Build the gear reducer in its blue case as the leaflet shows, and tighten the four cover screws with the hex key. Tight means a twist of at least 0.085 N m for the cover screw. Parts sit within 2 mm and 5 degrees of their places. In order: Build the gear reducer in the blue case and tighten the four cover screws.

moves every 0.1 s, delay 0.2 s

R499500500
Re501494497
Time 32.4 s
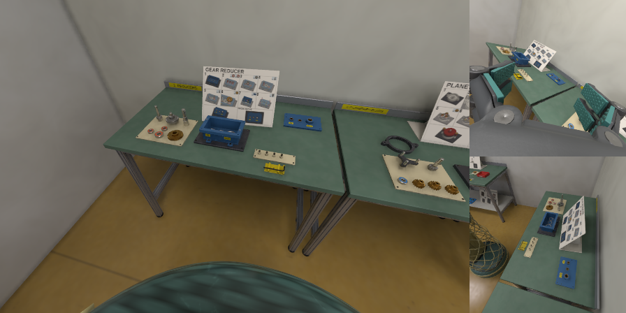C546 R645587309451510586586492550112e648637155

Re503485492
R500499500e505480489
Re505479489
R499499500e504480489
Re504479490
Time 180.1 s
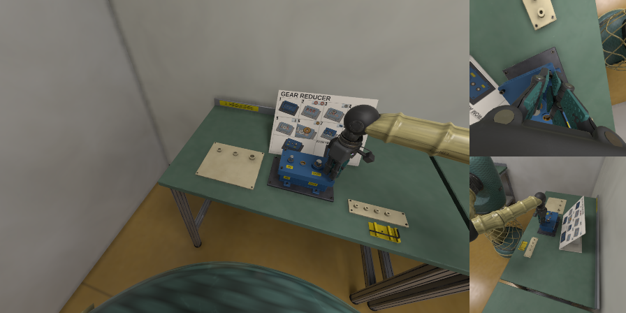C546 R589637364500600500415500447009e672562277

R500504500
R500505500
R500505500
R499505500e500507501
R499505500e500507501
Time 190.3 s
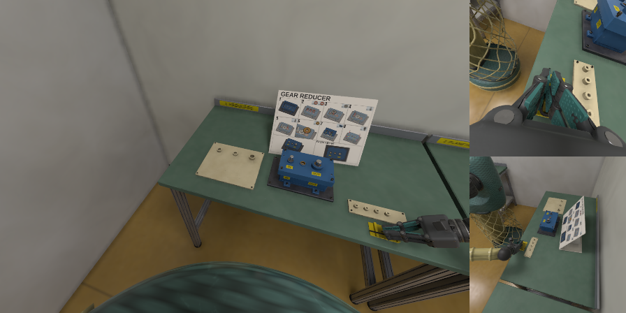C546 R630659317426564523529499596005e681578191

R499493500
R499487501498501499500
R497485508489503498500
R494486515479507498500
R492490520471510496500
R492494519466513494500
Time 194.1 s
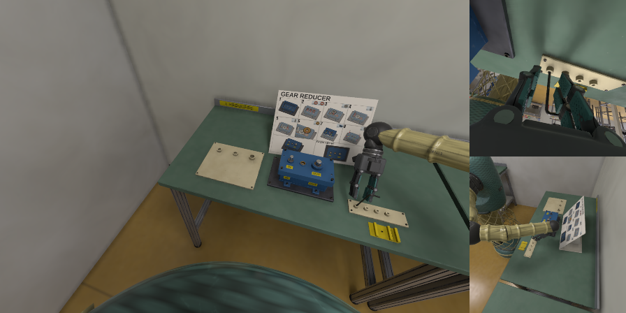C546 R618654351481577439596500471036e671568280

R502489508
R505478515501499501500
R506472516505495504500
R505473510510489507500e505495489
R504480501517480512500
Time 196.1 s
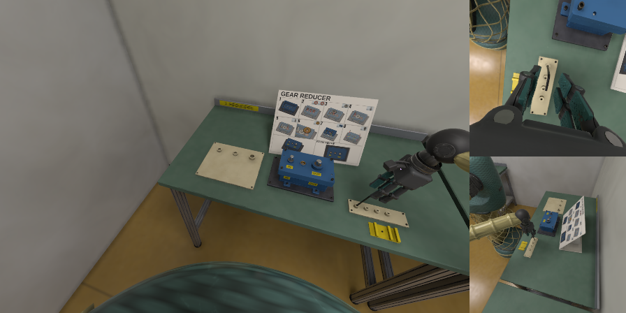C546 R622636342483598509539498592036e685570228

R503509501498492499500
R502514501499492499500e500505505
R500517501499495499500e500508506
R498518501e500504505
R496517502500499500500e500503505
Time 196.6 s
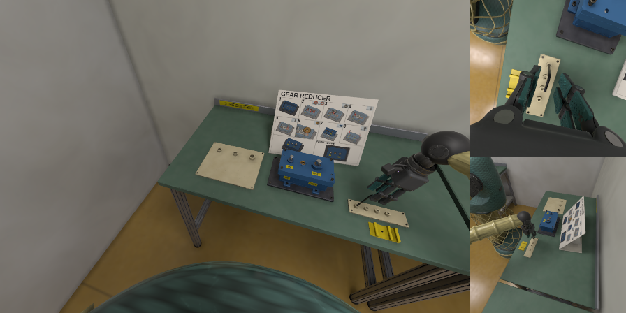C546 R623640343484598506530499595036e685571230

R497510501
hold
hold
hold
R499500500500500500464
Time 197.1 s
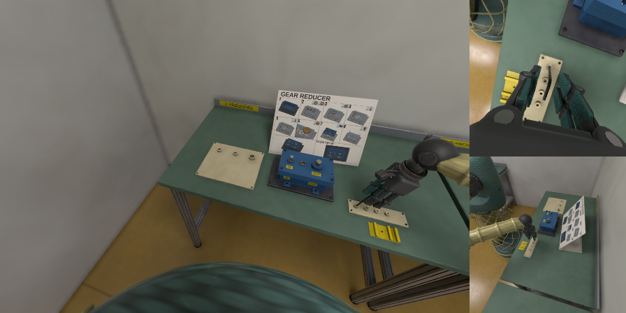C546 R622646343484598505529500596036e684573232

R499500500
hold
hold
hold
hold
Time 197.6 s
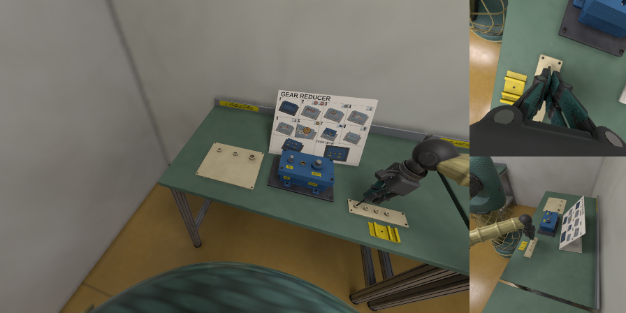C546 R622646343484598506529499596004e684573232

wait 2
R499495500
R499489501500499500500
R495483509501492499500
R490479519502482498500
R485477529503471496500
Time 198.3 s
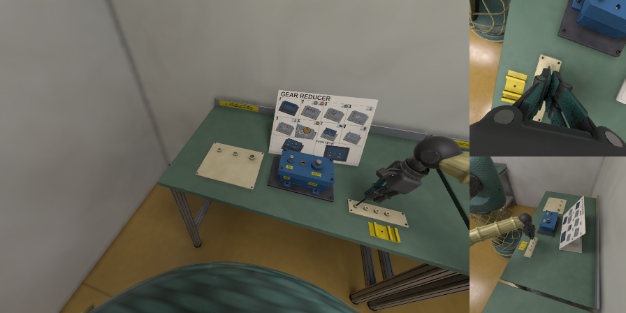C546 R622644344484599506527499596004e684572232

R482476536504461494500
R481475540504458494500
R480475540503458494500e487489550
R480475540503458495500
R480476540502458495500
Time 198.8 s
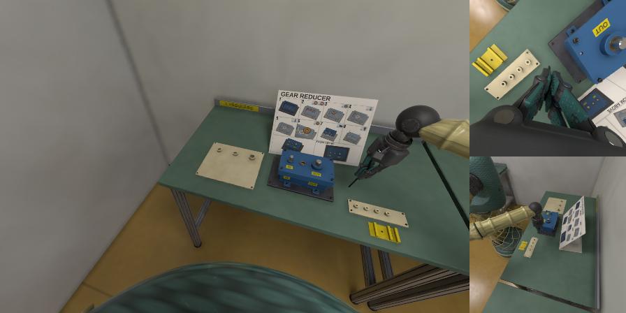C546 R614631361489599503465493593004e681566252

R481476540502458495500
R481477539501458495500
R482481536501458496500e479491541
R484488532500461496500e482497534
R489502522500475498500
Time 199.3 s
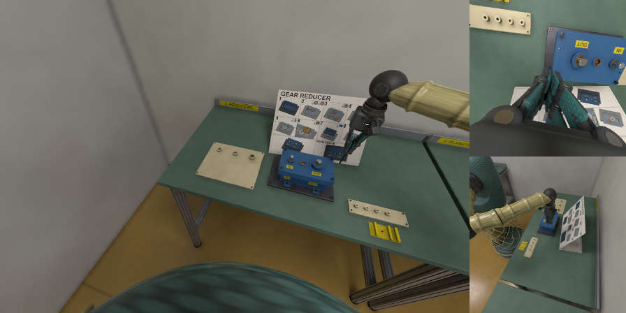C546 R604618382497600500408497540004e671558277

R494511512501491499500
R498510504
hold
R499500499
hold
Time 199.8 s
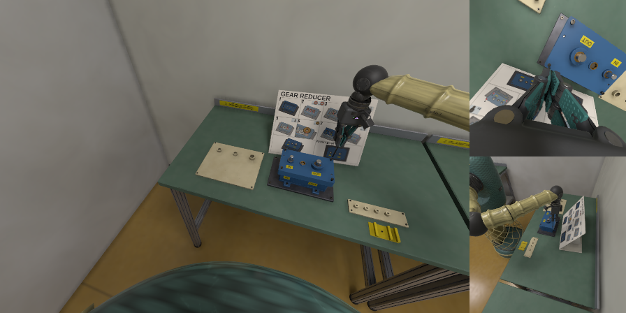C546 R600620391500600500401500511004e665559289

hold
R500503499500502500500
R500505499500503500500
R500507500
R500508500499503500500
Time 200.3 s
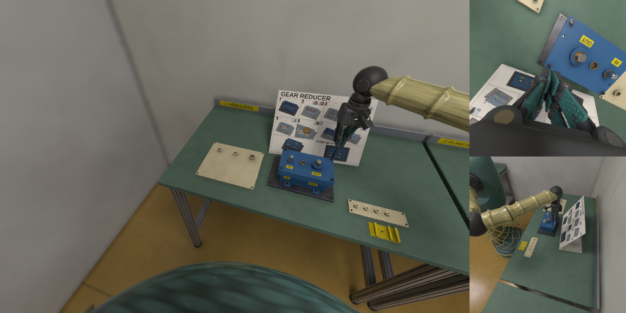C546 R600621390500600500401500513004e666559288

R501505499500521500500
R503502498500542500500
R504501497500551500500e502498496
R504501496500551500500e502499496
R503501495500551500500e502499496
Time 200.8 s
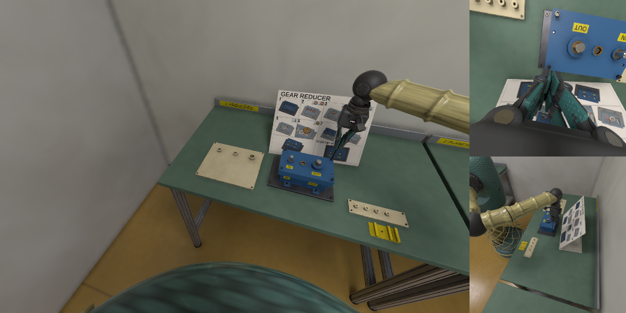C546 R601623390500600500415499552004e666559288

R502501495499551500500e502498496
R501500494499551500500e502498496
R500500494499551500500e502497496
R499500494500551500500e502498496
R497500494500551500500
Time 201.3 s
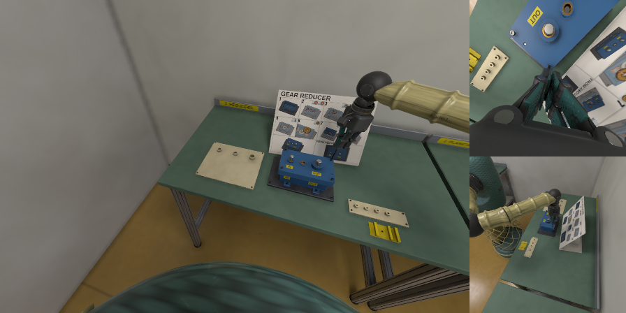C546 R603623387500600500494500600004e667558285

R496500495499551500500
R496500496499551500500
R495500496499551500500e500496499
R494501497500551500500e500499500
R494501498500551500500e499498501
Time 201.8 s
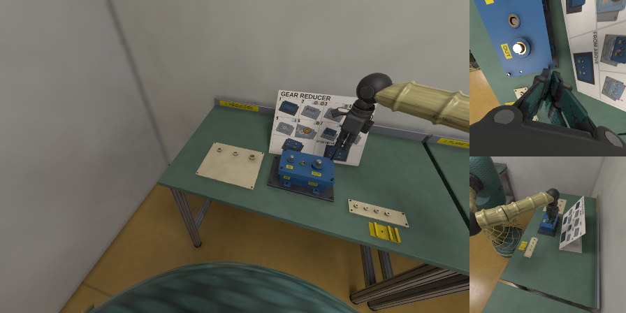C546 R601623385500600500578500563004e668556284

R494500499500551501500e498497502
R494500500500551501500e498496502
R494500501500551500500e497496504
R494500502500551500500
R495500503500551500500
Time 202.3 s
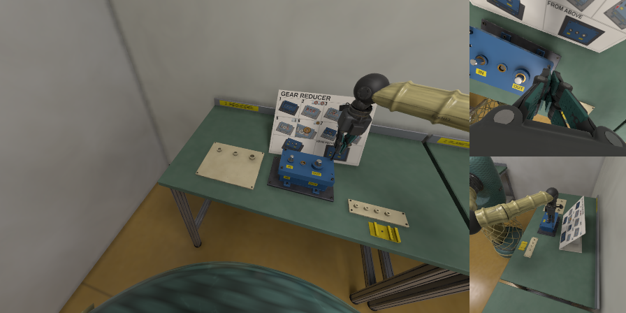C546 R599623384500600500596500473004e667554284

R495500504500551501500
R496500504500551500500e497496504
R497500505500551500500e497499505
R498500505500552500500
R499500505500553500500
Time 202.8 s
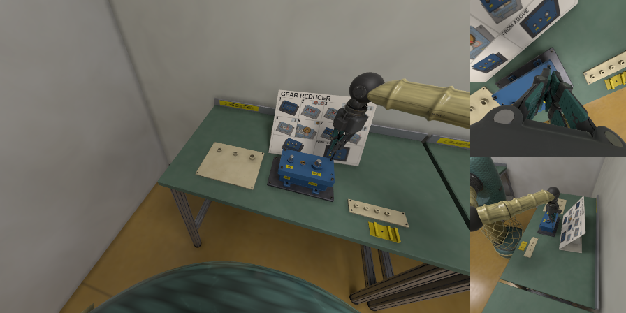C546 R596623386500600500533500406004e665551287

R501500505500553500500
R502500505500553500500e497496503
R501500503500537500500
R500500501500516500500
hold
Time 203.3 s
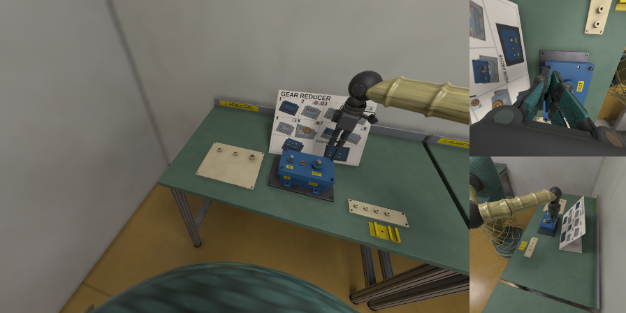C546 R597623389500600500442500419004e663548289

hold
hold
R499497500500502500500
R499494500500500500500
R498493498500481500500
R497495496500460500500
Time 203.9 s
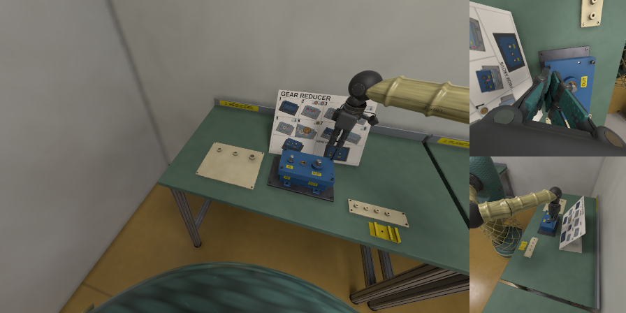C546 R597623389500600500435500424004e663547289

R497498495500450500500e503507498
R499500495500448500500e504509497
R500501494500448500500e504507496
R501499494500448500500e504507496
R501499494499448500500
